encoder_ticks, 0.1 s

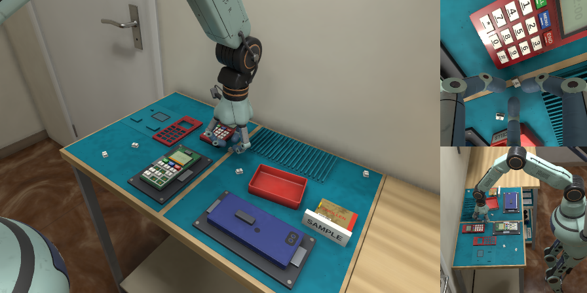R joints 7 48 91 2 35 43, 541 -69 19, 1 1 -100, 61 -79 0, 24, tips 0 -20 132, 17 10 132, -17 10 133. Torso joints 310. Base. Camera 34 -376 471, 66 44 -61, 58 -81 4
2131,2597,3082,2071,2450,2540,24,0,-20,132,17,10,132,-17,10,133,310,0,0,2048

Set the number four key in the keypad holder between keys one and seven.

2131,2609,3079,2072,2441,2539,24,0,-20,133,17,11,132,-17,10,133,310,0,0,2048
